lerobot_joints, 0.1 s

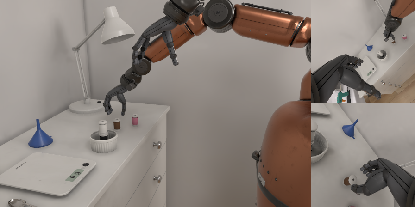R joints 0 68 -8 60 -32 16 20, 703 -179 872, 0 -1 -100, 100 0 0, 43, tips 13 11 104, 18 67 105, 3 67 105, -10 68 102. L joints -31 19 -5 115 -62 33 69, 475 38 1110, 0 0 -100, -100 0 0, 81, tips 13 10 103, 18 -89 104, 3 -89 105, -11 -90 102. Torso joints 146. Camera 264 737 1230, 28 -91 -31, -96 -29 -1
{"right_j1.pos": 0.4, "right_j2.pos": 67.8, "right_j3.pos": -7.7, "right_j4.pos": 60.1, "right_j5.pos": -32.3, "right_j6.pos": 16.3, "right_j7.pos": 20.5, "right_grip.pos": 54, "right_thumb_x.pos": 12.9, "right_thumb_y.pos": 11.3, "right_thumb_z.pos": 104.1, "right_index_x.pos": 17.7, "right_index_y.pos": 67.2, "right_index_z.pos": 105.3, "right_middle_x.pos": 3.4, "right_middle_y.pos": 67.5, "right_middle_z.pos": 105.0, "right_ring_x.pos": -10.4, "right_ring_y.pos": 68.1, "right_ring_z.pos": 102.4, "left_j1.pos": -31.3, "left_j2.pos": 19.4, "left_j3.pos": -5.5, "left_j4.pos": 114.6, "left_j5.pos": -61.7, "left_j6.pos": 33.4, "left_j7.pos": 69.4, "left_grip.pos": 100, "left_thumb_x.pos": 12.6, "left_thumb_y.pos": 10.3, "left_thumb_z.pos": 103.3, "left_index_x.pos": 17.8, "left_index_y.pos": -89.0, "left_index_z.pos": 104.3, "left_middle_x.pos": 3.4, "left_middle_y.pos": -89.5, "left_middle_z.pos": 105.3, "left_ring_x.pos": -10.6, "left_ring_y.pos": -90.1, "left_ring_z.pos": 102.1, "t1.pos": 146.5}

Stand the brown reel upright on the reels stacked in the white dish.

{"right_j1.pos": 0.7, "right_j2.pos": 70.0, "right_j3.pos": -8.7, "right_j4.pos": 59.6, "right_j5.pos": -32.3, "right_j6.pos": 14.4, "right_j7.pos": 21.1, "right_grip.pos": 54, "right_thumb_x.pos": 13.0, "right_thumb_y.pos": 11.0, "right_thumb_z.pos": 104.1, "right_index_x.pos": 17.6, "right_index_y.pos": 67.4, "right_index_z.pos": 105.3, "right_middle_x.pos": 3.4, "right_middle_y.pos": 67.3, "right_middle_z.pos": 104.9, "right_ring_x.pos": -10.5, "right_ring_y.pos": 68.5, "right_ring_z.pos": 102.3, "left_j1.pos": -31.3, "left_j2.pos": 19.5, "left_j3.pos": -5.5, "left_j4.pos": 114.6, "left_j5.pos": -61.7, "left_j6.pos": 33.4, "left_j7.pos": 69.4, "left_grip.pos": 100, "left_thumb_x.pos": 12.6, "left_thumb_y.pos": 10.3, "left_thumb_z.pos": 103.3, "left_index_x.pos": 17.8, "left_index_y.pos": -89.0, "left_index_z.pos": 104.3, "left_middle_x.pos": 3.4, "left_middle_y.pos": -89.5, "left_middle_z.pos": 105.3, "left_ring_x.pos": -10.6, "left_ring_y.pos": -90.1, "left_ring_z.pos": 102.1, "t1.pos": 146.4}
